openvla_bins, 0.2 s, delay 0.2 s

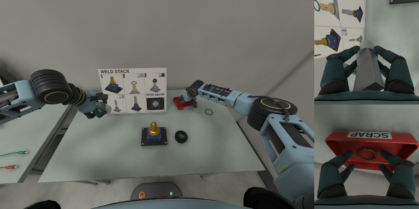R 213 -34 787, -2 26 97, -95 29 -9, 60, tips 19 -38 131, 19 38 131, -19 38 131, -19 -38 131. L -259 13 482, 4 26 97, 10 96 -26, 29, tips 19 23 131, 19 -22 131, -19 -22 131, -19 23 131. Base. Camera 606, 0 -66 -76

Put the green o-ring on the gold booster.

137 118 111 123 143 177 139 128 128 128 128 128 128 128 128 128 128 128 128 128 128 128 128 128 128 32 128 128 128 128 128 128 128 128 129 128 128 129 128 128 128
